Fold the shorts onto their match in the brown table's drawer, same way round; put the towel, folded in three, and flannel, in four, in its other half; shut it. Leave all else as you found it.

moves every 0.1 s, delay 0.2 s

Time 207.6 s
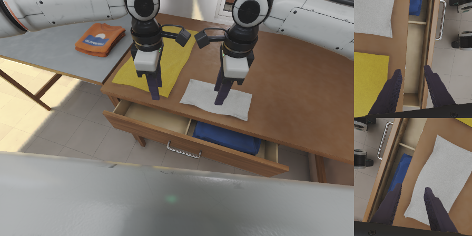C561 R534602327500600500509500600046e596539292 L483602332500600499491499400045e410532303 E506560

B500500575
B500500578
B500500580
B500500582
B500500584
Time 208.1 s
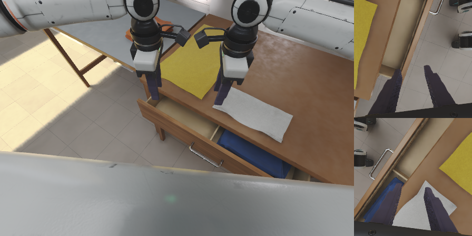C561 R534602327500600500509500600046e596539292 L483602332500600499491499400045e410532303 E506560

B500500584
B500500584
B500500584
B500500583
B500500581
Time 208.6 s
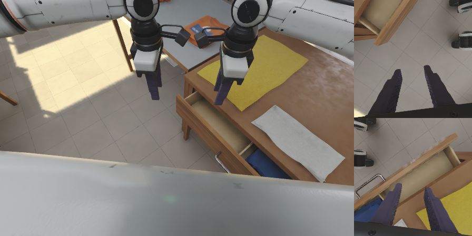C561 R534602327500600500509500600046e596539292 L483602332500600499491499400045e410532303 E506560

B500500579
B500500576
B500500572
B500500569
B500500565
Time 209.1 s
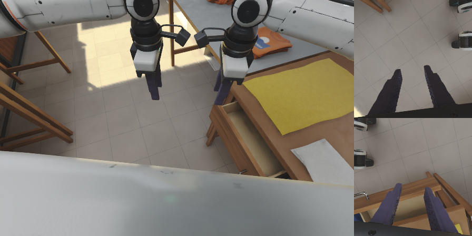C561 R534602327500600500509500600046e596539292 L483602332500600499491499400045e410532303 E506560

B500500560
B500500555
B500500549
B500500543
B500500537
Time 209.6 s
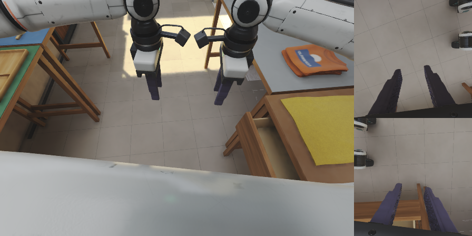C561 R534602327500600500509500600046e597539291 L483602332500600499491499400045e411532304 E506560

R501500500 L501500500 B500500531
B500500525
B500500518
R501500500 L501500500 B500500510
B501500504
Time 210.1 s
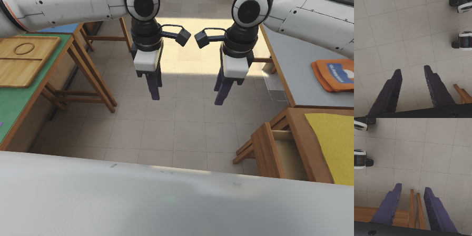C561 R534602327500600500509500600046e598539290 L483602332500600499491499400045e412532305 E506560

B508500500
B519500499
B532500499
B544500500
R500501501 B553500500
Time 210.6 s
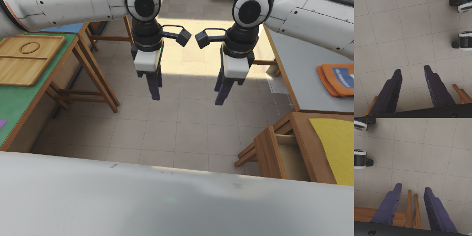C560 R534602328500600501509499600046e599539292 L483602332500600500491500400045e413532309 E506560

B560500500
B563500499
B563500499
B561500499
B556500499
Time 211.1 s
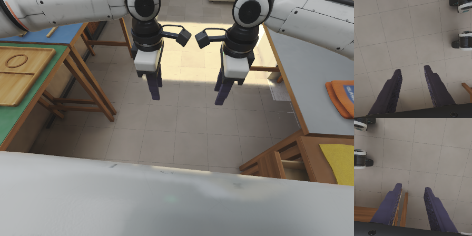C561 R534602327500600500509500600046e599539292 L483602332500600499491499400045e413532309 E506560

B548500499
B539500500
B527500500
B514500500
B504500498
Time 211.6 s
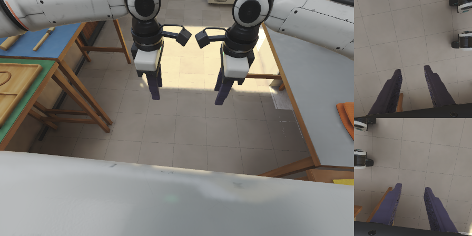C561 R534603327500600500509500600046e599539290 L483603332500600499491499400045e413532307 E506560

B500500494
B501500487
B504500480
L501500501 B506500473
R501500500 B507500467
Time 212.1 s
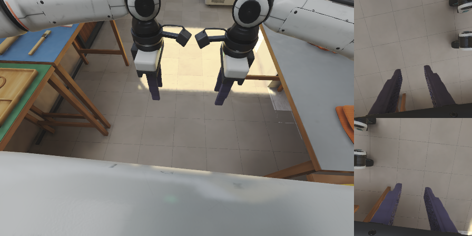C560 R534602327500600500509500600046e599539289 L483602332500600499491499400045e414532307 E506560

B507500461
B508500455
B509499449
B510499443
L501500500 B511499438
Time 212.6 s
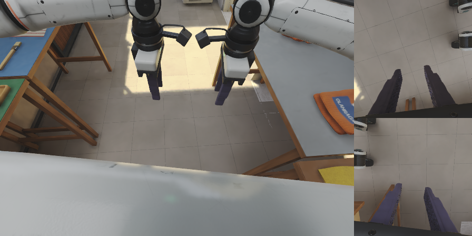C560 R534602327500600500509500600046e601539287 L484602332500600499491499400045e415532308 E506560

R501500499 B512500434
B512499430
B513499427
L501500500 B513499423
B514499421
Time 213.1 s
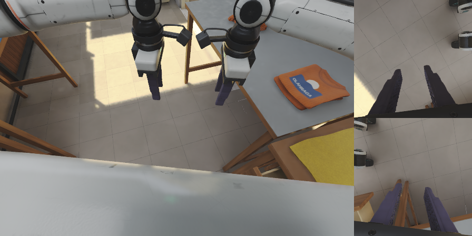C561 R535602327500600500509500600046e602539287 L484602332500600499491499400045e416532309 E506560

B514499419
B514499417
B514499416
B515499416
B515499416
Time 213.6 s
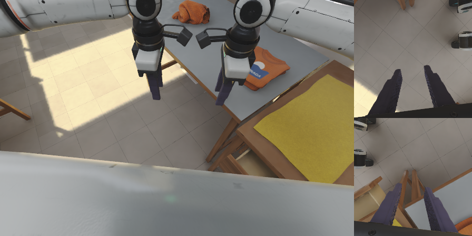C561 R534602327500600500509500600046e602539286 L484602332500600499491499400045e417532310 E506560

B515499416
B514499418
B514499420
R500500500 B514499423
B513499426
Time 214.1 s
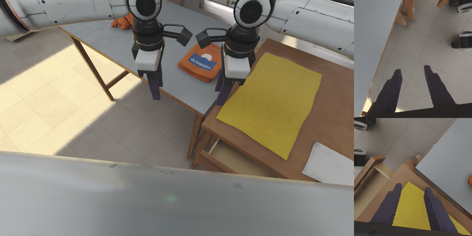C561 R534602327500600500509500600046e599539289 L484602332500600499491499400045e414532306 E506560

B512499429
B512499432
B511499437
B510500442
B509500447
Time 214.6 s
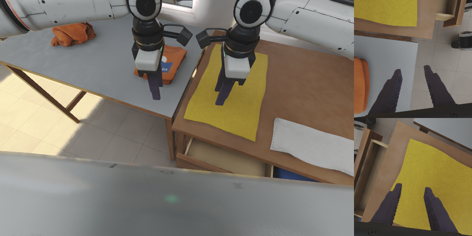C561 R534602327500600500509500600046e601539287 L484602332500600499491499400045e416532309 E506560

B508500453
R499500500 L499500500 B507499459
B506499465
B505500471
B504500478
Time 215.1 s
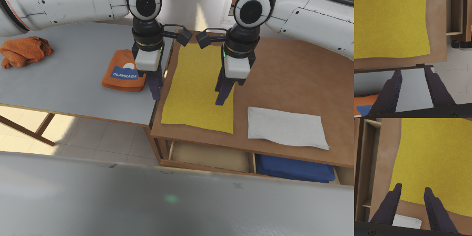C561 R534602327500600500509500600046e600539288 L484602332500600499491499400045e414532307 E506560

B503500485
R499500501 L499500500 B502500492
hold
hold
hold
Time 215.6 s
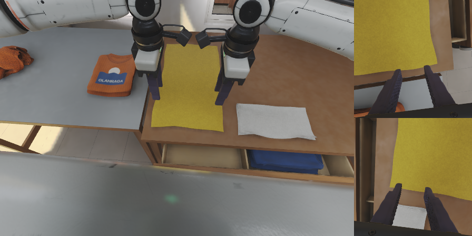C561 R534602327500600500509500600046e598539289 L483602332500600499491499400045e413532306 E506560

hold
R502503507 L501503506
R504508514500500500497 L501508513500500500497
R507514522 L502514521
R509519528500499500500 L502519527501499500500
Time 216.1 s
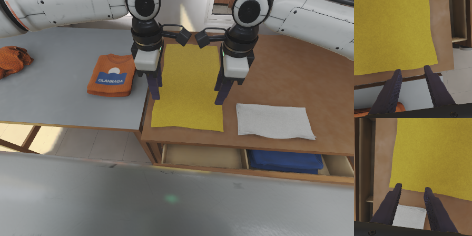C560 R534603329500600500509500600046e598540290 L484603334500600499491499400045e414533307 E506560

R508524530 L502524529
R507527530501499500496 L502527528501499500500
R506530527 L503530526
R505531524 L503531524
R503529520 L502529519
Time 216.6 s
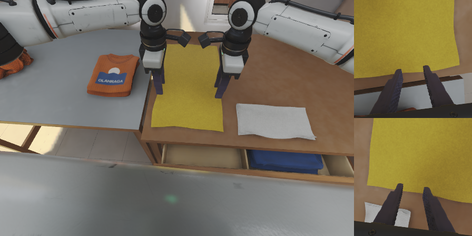C561 R538615344500600499507501600041e591546292 L485615348500600499492499400042e423540309 E506560

R501525514 L502525514
R501518509 L502518509e510506501
R501512506 L502511506
R500505503 L501505503
hold
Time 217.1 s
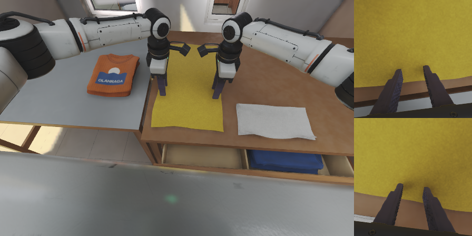C561 R540628352500600500507500600041e585551293 L486628356500600499492499400042e430546309 E506560

hold
hold
R500501500 L500501500
R500503500 L500504500
R500506500 L500507500
